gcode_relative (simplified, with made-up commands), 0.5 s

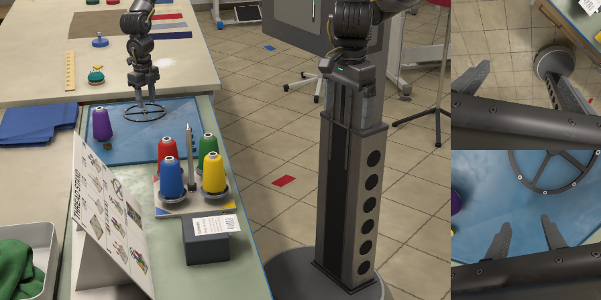R 403 -507 102, 0 0 -100, -95 -31 0, 48. L 367 478 412, 0 0 -100, 0 -100 0, 110. Base. Camera 1231 1393 984, -46 -76 -47, -85 53 -3

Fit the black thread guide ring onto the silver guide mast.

T1 G91 G1 X-31.9 Y-91.6 Z-43.2 A-0.2 B0.1 C2.5 S47.7
